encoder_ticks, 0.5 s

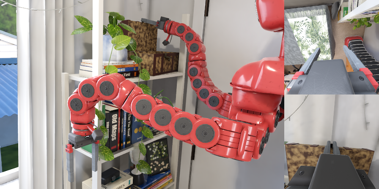R joints -34 34 17 17 10 -22 -8, 789 -52 1758, 96 16 22, 16 -99 0, 8. L joints 94 36 -30 5 18 -39 -26, 490 561 1234, 0 0 -100, 0 -100 0, 80. Torso joints 842. Camera -124 1009 1657, 63 -74 -21, -75 -66 4
1659,2434,2237,2243,2161,1794,1952,8,3121,2460,1705,2105,2257,1600,1748,80,842

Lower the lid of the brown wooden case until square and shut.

1758,2347,2312,2362,2325,1764,2203,0,3122,2460,1704,2105,2257,1599,1750,80,842
